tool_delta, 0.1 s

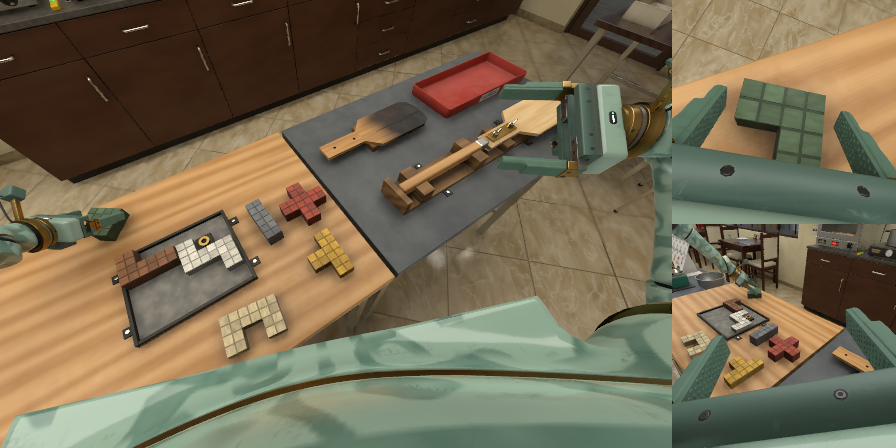R 252 237 305, -97 12 22, 19 -27 95, 110. L -609 534 340, 2 66 75, 100 1 -3, 102. Base. Camera 576, 0 86 51, 100 0 0

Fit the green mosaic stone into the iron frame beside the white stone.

R500500500 L495499504500500500500 B500500500
